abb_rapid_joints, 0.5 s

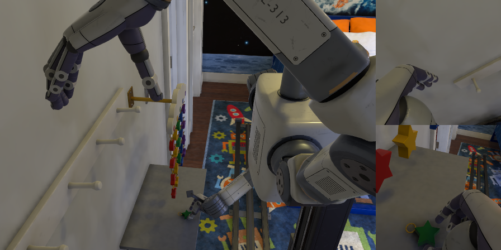R joints -21 15 -30 94 136 81 -25, 306 -267 28, 49 -8 -87, -17 -99 0, 24, tips 15 19 125, 15 73 126, 6 44 74, -10 40 66, -21 39 59. L joints 0 136 43 73 125 -96 15, 414 369 921, 0 0 -100, -100 0 0, 96, tips 15 12 123, 21 -106 124, 4 -106 125, -13 -107 122, -28 -104 102. Torso joints 941. Base. Camera 310 763 1120, 1 -85 -53, -100 -1 0
T_ROB_R: MoveAbsJ [-20.7,14.7,-30.1,93.7,135.5,81.2,-25.0], vmax, fine, tool0;
T_ROB_R: g_MoveTo 24.2;
T_ROB_R: Set_thumb [15.5,19.1,124.7];
T_ROB_R: Set_index [15.3,72.8,125.9];
T_ROB_R: Set_middle [6.5,43.7,74.3];
T_ROB_R: Set_ring [-9.9,39.9,66.1];
T_ROB_R: Set_little [-21.4,38.7,59.5];
T_ROB_L: MoveAbsJ [-0.4,136.0,42.7,73.0,124.7,-95.6,15.4], vmax, fine, tool0;
T_ROB_L: g_MoveTo 96.0;
T_ROB_L: Set_thumb [15.0,12.0,123.1];
T_ROB_L: Set_index [21.1,-105.6,124.2];
T_ROB_L: Set_middle [4.0,-106.2,125.3];
T_ROB_L: Set_ring [-12.6,-106.9,121.5];
T_ROB_L: Set_little [-28.1,-104.4,102.2];
Set_torso [941.1];
Set_base [0.0,0.0,0.0];

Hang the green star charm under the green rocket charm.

T_ROB_R: MoveAbsJ [-19.3,14.1,-29.9,90.7,135.6,79.7,-24.2], vmax, fine, tool0;
T_ROB_R: g_MoveTo 9.0;
T_ROB_R: Set_thumb [15.0,28.5,124.7];
T_ROB_R: Set_index [15.8,59.2,126.0];
T_ROB_R: Set_middle [6.5,43.7,74.4];
T_ROB_R: Set_ring [-9.9,40.4,65.5];
T_ROB_R: Set_little [-21.2,38.7,59.5];
T_ROB_L: MoveAbsJ [-0.5,136.0,42.7,72.9,124.8,-95.5,15.4], vmax, fine, tool0;
Set_base [0.0,-0.1,0.0];
